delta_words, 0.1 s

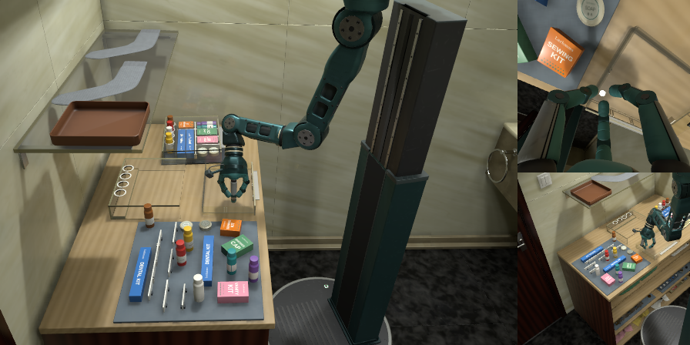R -50 929 1202, 0 100 0, -5 0 100, 21, tips 0 -19 152, 16 9 153, -16 9 153. Base. Camera 1014, 2 57 82, 100 -4 0

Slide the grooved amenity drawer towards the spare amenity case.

R down 4 near 1 tipaway 0 open 1t500500500i500501500m500501500 B500500500
